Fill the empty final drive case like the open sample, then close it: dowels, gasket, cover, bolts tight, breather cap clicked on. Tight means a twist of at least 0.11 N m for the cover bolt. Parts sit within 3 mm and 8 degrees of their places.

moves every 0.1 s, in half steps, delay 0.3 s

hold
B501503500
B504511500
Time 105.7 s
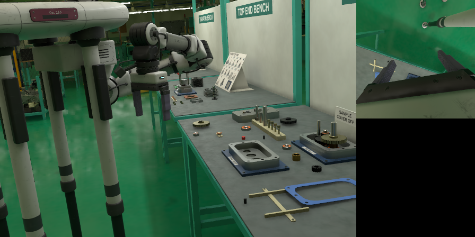C514 R476562510500600500429500570110e514526588

B507518500
B508520500
B506514500
hold
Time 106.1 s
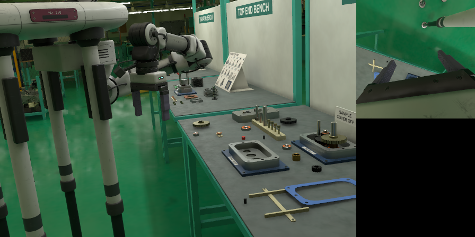C514 R474562512500600501429500570110e513526590

hold
hold
hold
hold
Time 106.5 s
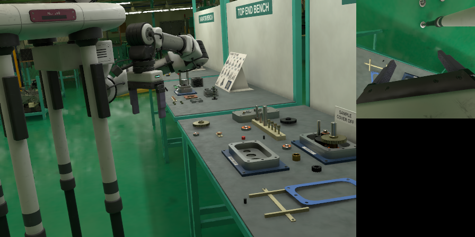C514 R472562518500600500429500570110e511526596

hold
hold
B500505500
B499513500
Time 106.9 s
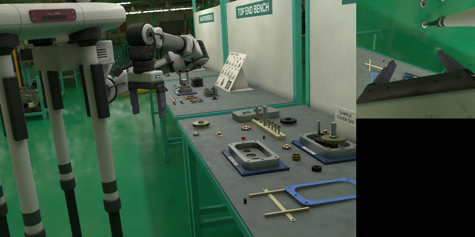C514 R472562517500600500429500570110e511526596

B498519500
B498519500
B499512500
hold
